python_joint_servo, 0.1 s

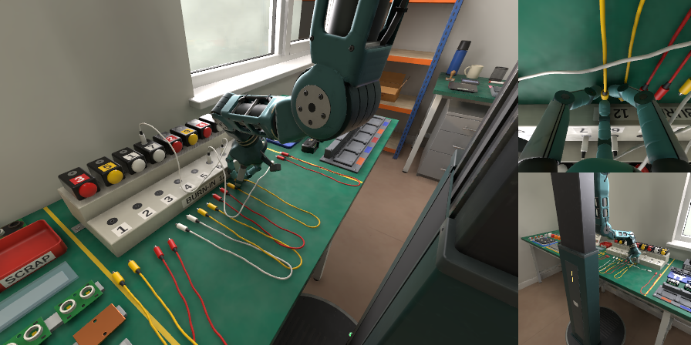R joints 13 -4 81 -35 -77 -60, 367 -120 18, 29 0 -96, 47 87 14, 15, tips 0 -14 153, 13 8 153, -16 9 153. Torso joints 830. Base. Camera -12 304 442, 48 -66 -58, -80 -60 2
arm.servo_j([0.228, -0.065, 1.413, -0.614, -1.342, -1.051])
arm.gripper.move(0.015)
arm.move_thumb(0.000, -0.014, 0.153)
arm.move_index(0.013, 0.008, 0.153)
arm.move_middle(-0.016, 0.009, 0.153)
torso.move(0.830)
base.move(0.000, 0.000, 0.000)

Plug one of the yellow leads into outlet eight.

arm.servo_j([0.235, -0.079, 1.422, -0.611, -1.308, -1.037])
arm.gripper.move(0.000)
arm.move_thumb(0.000, -0.012, 0.151)
arm.move_index(0.010, 0.005, 0.152)
arm.move_middle(-0.011, 0.006, 0.150)
